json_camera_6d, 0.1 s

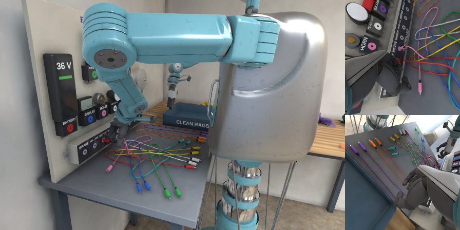R -6 -45 1137, -9 81 58, -20 56 -80, 12, tips 17 28 106, 18 66 108, 6 43 74. L -221 114 746, -29 95 13, 54 27 -79, 12, tips 18 -28 106, 18 -66 108, 6 -43 74. Base. Camera 429, 4 -95 -30
{"right": {"position": [-0.006, -0.045, 1.137], "rotation": [0.976, 0.189, -0.109, -0.198, 0.559, -0.805], "gripper": 0.012, "thumb": [0.017, 0.028, 0.106], "index": [0.018, 0.066, 0.108], "middle": [0.006, 0.043, 0.074]}, "left": {"position": [-0.221, 0.114, 0.746], "rotation": [0.787, 0.160, 0.595, 0.545, 0.272, -0.793], "gripper": 0.012, "thumb": [0.018, -0.028, 0.106], "index": [0.018, -0.066, 0.108], "middle": [0.006, -0.043, 0.074]}, "base": [0.000, 0.000, 0.000]}

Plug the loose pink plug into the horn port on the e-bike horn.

{"right": {"position": [-0.009, -0.048, 1.142], "rotation": [0.979, 0.194, -0.058, -0.161, 0.574, -0.803], "gripper": 0.013, "thumb": [0.017, 0.027, 0.107], "index": [0.018, 0.066, 0.108], "middle": [0.006, 0.044, 0.075]}, "left": {"position": [-0.221, 0.122, 0.739], "rotation": [0.688, 0.126, 0.715, 0.676, 0.247, -0.694], "gripper": 0.012, "thumb": [0.018, -0.028, 0.106], "index": [0.018, -0.066, 0.108], "middle": [0.006, -0.043, 0.074]}, "base": [0.000, 0.000, 0.000]}
